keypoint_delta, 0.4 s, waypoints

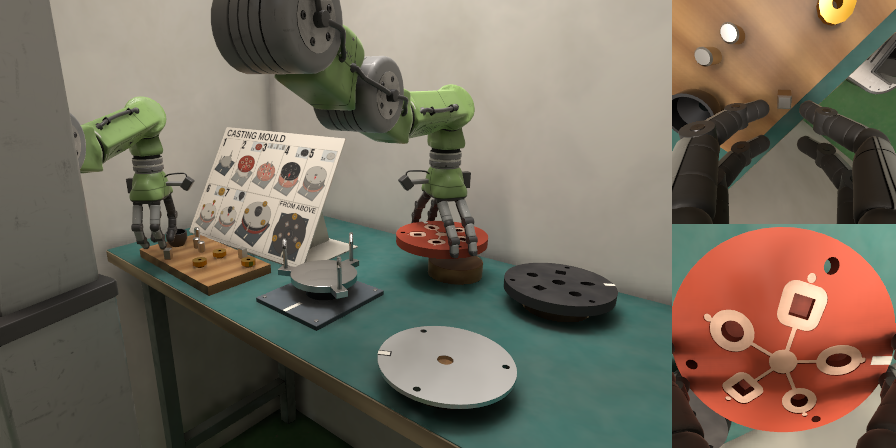R 205 325 909, 0 100 1, -24 -1 97, 126, tips 18 -91 134, 18 91 136, -18 91 136, -18 -93 135. L -390 340 981, 0 100 0, -5 0 -100, 26, tips 18 21 147, 18 -21 147, -18 -21 147, -18 21 147. Base. Camera 406, -1 30 95, 100 2 0

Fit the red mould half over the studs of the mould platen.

R452471483558499528446501473t500510505i500486507m500481509r500519510 L500500500500501505500501496i500500499m500500499r500500499 B500500500
